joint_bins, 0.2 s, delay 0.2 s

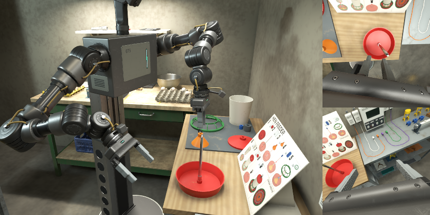R joints -11 55 11 134 -53 -41 -92, 460 -397 247, 78 13 -62, 16 -99 0, 110. L joints 105 -6 -111 88 -65 11 14, 512 -41 283, 9 -5 -99, 16 -99 6, 30. Torso joints 919. Base. Camera 882 -897 713, -53 77 -36, 83 56 -1

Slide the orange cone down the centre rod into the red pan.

129 128 127 128 128 128 128 255 129 150 123 176 128 87 135 69 128 128 128 128
